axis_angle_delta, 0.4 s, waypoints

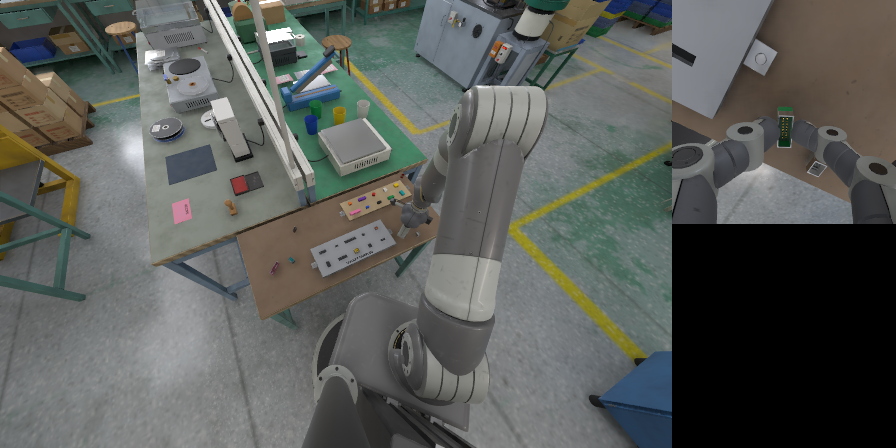R 531 58 44, 0 0 -100, 96 -28 0, 8, tips 0 -16 175, 30 106 170, 0 15 178, -30 107 170. Base. Head 20 60. Camera 3 179 884, 47 17 -87, 34 -94 0

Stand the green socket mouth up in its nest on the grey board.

position: -4.2 7.6 1.9; rotation: 0.05 -0.01 1.00 14.7; gripper: 0.0; thumb: 0.0 0.6 -0.2; index: 0.0 -1.2 0.6; middle: 0.0 -1.1 -0.4; ring: 0.0 -1.2 0.6
base: 0.0 0.0 0.1
